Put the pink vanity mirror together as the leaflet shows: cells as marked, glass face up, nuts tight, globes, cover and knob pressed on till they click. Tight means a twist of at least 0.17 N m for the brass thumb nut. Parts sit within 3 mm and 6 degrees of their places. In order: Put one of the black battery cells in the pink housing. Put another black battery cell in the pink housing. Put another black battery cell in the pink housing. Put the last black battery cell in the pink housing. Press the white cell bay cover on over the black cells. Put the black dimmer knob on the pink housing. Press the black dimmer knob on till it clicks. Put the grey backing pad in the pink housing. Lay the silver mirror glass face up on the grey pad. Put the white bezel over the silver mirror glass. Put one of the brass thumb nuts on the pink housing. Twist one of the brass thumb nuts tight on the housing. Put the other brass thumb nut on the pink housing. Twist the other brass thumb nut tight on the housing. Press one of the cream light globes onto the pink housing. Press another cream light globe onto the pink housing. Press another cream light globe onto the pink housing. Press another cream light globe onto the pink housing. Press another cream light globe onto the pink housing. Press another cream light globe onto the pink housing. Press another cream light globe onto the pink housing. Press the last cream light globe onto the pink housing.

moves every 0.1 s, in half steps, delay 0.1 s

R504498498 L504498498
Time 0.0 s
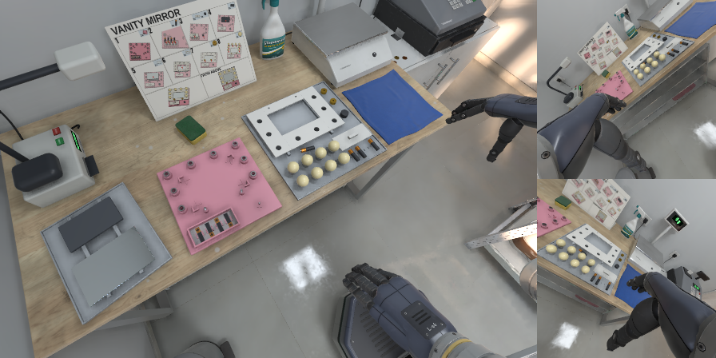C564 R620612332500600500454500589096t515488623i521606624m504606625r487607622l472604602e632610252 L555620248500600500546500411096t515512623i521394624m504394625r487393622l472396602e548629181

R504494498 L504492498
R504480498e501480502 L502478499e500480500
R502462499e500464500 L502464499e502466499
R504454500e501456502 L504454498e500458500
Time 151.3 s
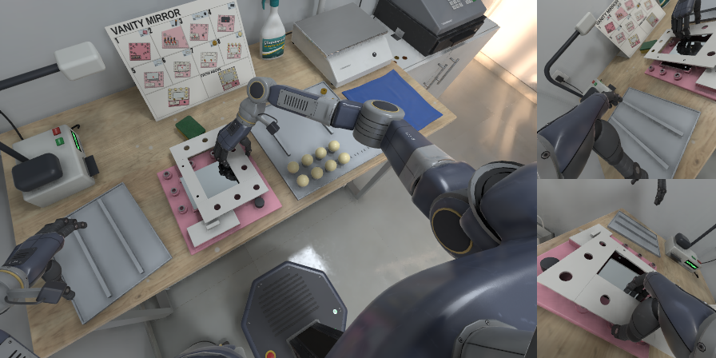C564 R480673351504599490414499449060t515507624i521582625m504582625r487582621l473578609e569614341 L402642269500600500518500402096t515525616i521382617m504380618r488380613l472384594e443636194

Lt501490505i500510505m500511506r500511507l499508506
Lt499493503r500509505l500508506
Ll500506504
hold
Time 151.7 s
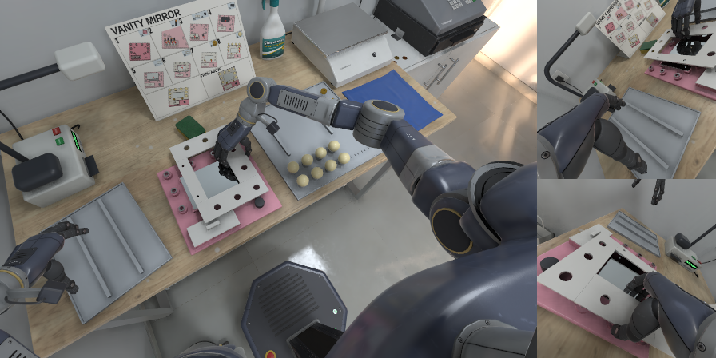C564 R480673351504599490414499449060t515507624i521582625m504582625r487582621l473578609e569614341 L402642269500600500518500402096t516514623i521393624m504393625r488391621l472392600e443636194

hold
Rt499510500i499495500m500497500r500498500 L521502519500510500500t500492501i500509501m500509500r500509500l500506504
R504496500500502500500t499500500i500499500m500499500r500499500 L541508541500518500500t500491501m500513500r500513500l500509505
R515480509500506500500t500499500i500501500m500501500r500502500l500502500e515486509 L562514563497526499500t500492501i500507501m500512501r500512500e485500526
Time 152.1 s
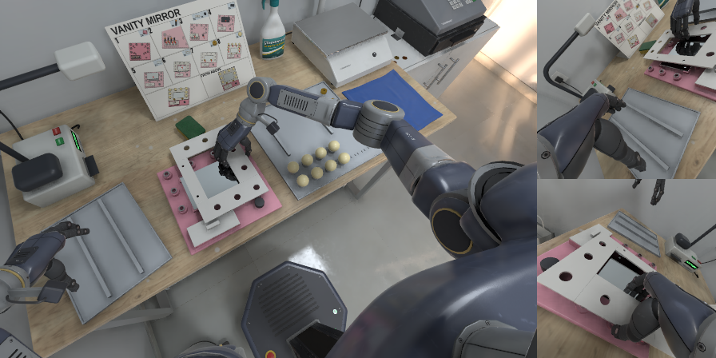C564 R480673351504599490414499449060t515507624i521582625m504582625r487582621l473578609e569614341 L404643270501600500515500401096t515510624i521397625m504396625r488396621l472397603e443636195

R530464520502510499500t500498500i500503500m500503500r500503500l500503500 L578516580497534499500t500494500i500506500m500506500r500505500l501506503e478496535
R560470544502522499500t501497500i500504500m500504500r500504500l500505500 L585516588497538499500t500497500i500502500m500500501r500502500e477496547
R587484565504536498500t500495500i500508500m500508500r500508500l500510500 L587518587499538498500t500493501i500504501m500501500e478496555
R599492575504542498500t500497500l500512498 L587518587499536498500t500498500i500501500e476496560
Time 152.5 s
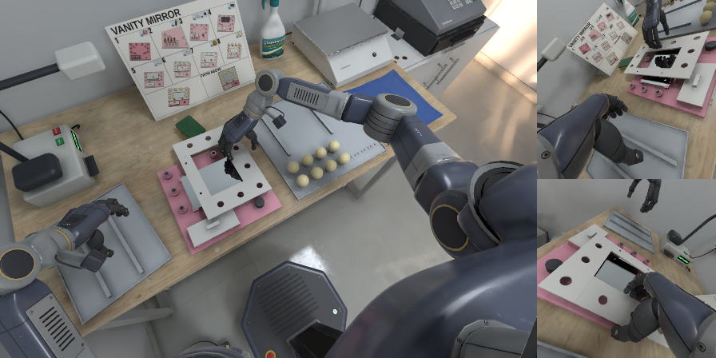C564 R487667356504599491409500458066t515504624i521585625m504585625r487586622l473581609e578611343 L419647287501600498490498400078t515500624i521406625m504407625r488407621l472406607e439636202

R599496575504540498500t500499500 L587518587499536498500t500494500i500504500m500503499e474492567
R598496576506540498500 L584518586498538496500t500501500i501501500m500501500
R598496576506540498500t500501500 L583518587500538496500t500502500
R598496576504542498500e564494481 L583518587501536497500i500499500m500499500
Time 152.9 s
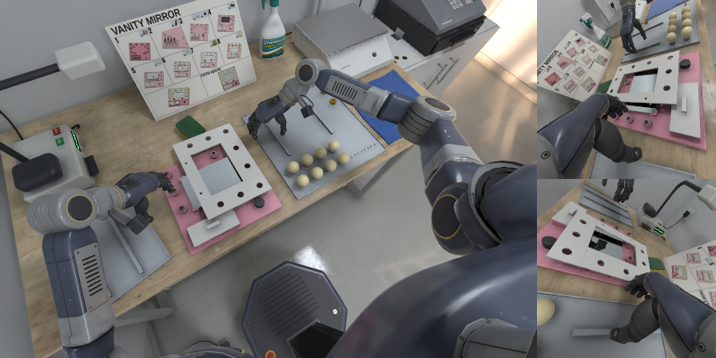C564 R509666373503600493401502488075t515501624i521591625m504592625r487592622l473590609e598612341 L439651306503600495462497408071t515496625i521409626m504409625r488407621l473407608e434634217

R598496576504542498500e558490482 L584520586500536496500
R599496575504540498500e549490483 L584520586500538496500
R598496576504540498500e540494483 L584518586500538496500
R598496576504542500500e533494486 L583518587500536496500
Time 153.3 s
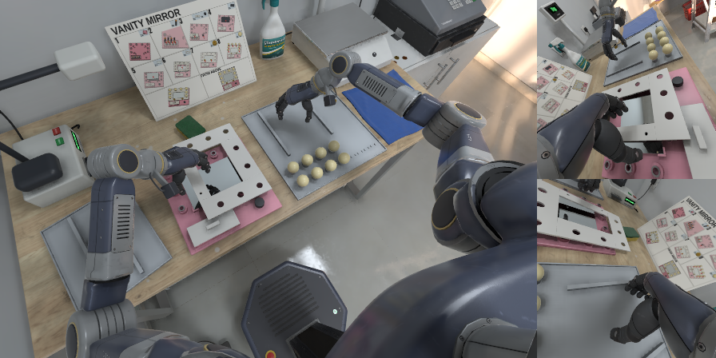C564 R531666391502600495402503520075t515502624i521591625m504592625r487592621l473590609e612610337 L457656326504600493437497422075t515498625i521408626m504408625r488407621l473407608e432630238

R597496574504542500500e528494488 L580518586501534497500
R597496574504540500500e520492491 L572516576503532497500
R594496573504540500500e512492497 L562516563502528495500
R585498566504536498500e504494498 L540520542501518497500
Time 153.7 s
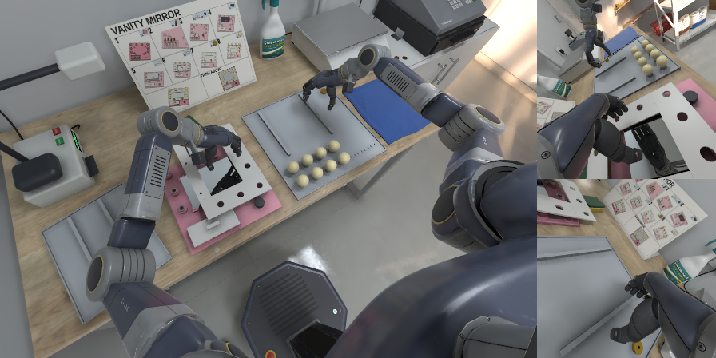C564 R553665408500600498413501550075t515502624i521591625m504592625r487592621l473590609e619609333 L475660344504600491418499442075t515498625i521408626m504408625r488407621l473407608e439623261

R571504555504530498500e497496503 L520522522502510499500
R545516533504520498500 L505514507
R518524512502510499500
R504516500
